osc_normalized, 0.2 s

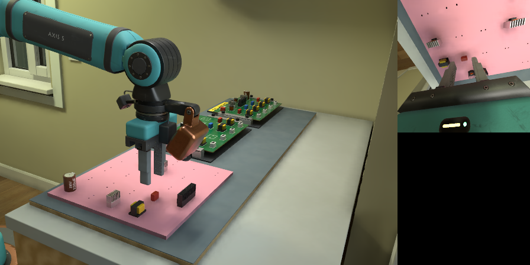R 685 -59 78, 0 1 -100, 14 99 1, 38. Camera 975 -674 409, -29 90 -33, 95 32 5

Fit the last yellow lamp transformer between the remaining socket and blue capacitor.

[-0.012, -0.178, -0.047, 0.000, 0.000, 0.000, 0.31]
